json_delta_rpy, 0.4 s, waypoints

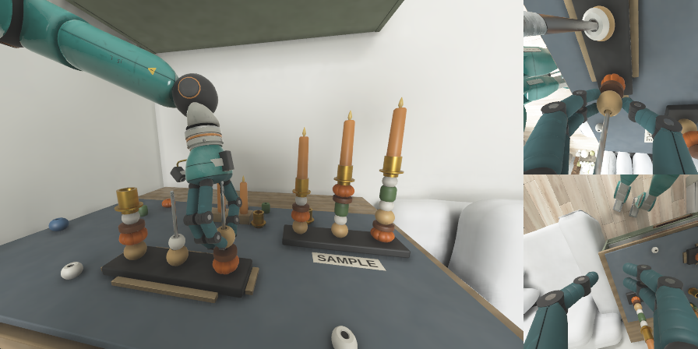R 391 -70 294, 1 -1 -100, -36 93 -1, 34, tips 0 -26 146, 12 25 147, -12 25 147. L 312 304 96, 1 -29 -96, 92 38 -10, 28, tips 0 23 145, 12 -22 147, -12 -22 146. Base. Head 46 11. Camera 171 67 249, 68 70 -19, 72 -70 0

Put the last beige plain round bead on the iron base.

{"right": {"position": {"x": -0.6, "y": -0.5, "z": -0.6}, "rotation": {"roll": 0.0, "pitch": -0.9, "yaw": 0.0}, "thumb": {"thumb_x": 0.0, "thumb_y": 0.6, "thumb_z": -0.4}, "index": {"index_x": 0.0, "index_y": -0.1, "index_z": 0.1}, "middle": {"middle_x": 0.0, "middle_y": 0.1, "middle_z": 0.0}}, "left": {"position": {"x": 0.0, "y": 0.0, "z": -6.0}, "rotation": {"roll": 0.5, "pitch": -0.6, "yaw": 0.3}, "grip": 0.25, "thumb": {"thumb_x": 0.0, "thumb_y": 2.4, "thumb_z": 0.3}, "index": {"index_x": 0.0, "index_y": -2.1, "index_z": 0.0}, "middle": {"middle_x": 0.0, "middle_y": -2.3, "middle_z": 0.2}}, "base": {"forward": 0.0, "left": 0.1, "turn_left": 0.0}, "head": {"pan": -0.2, "tilt": 0.0}}
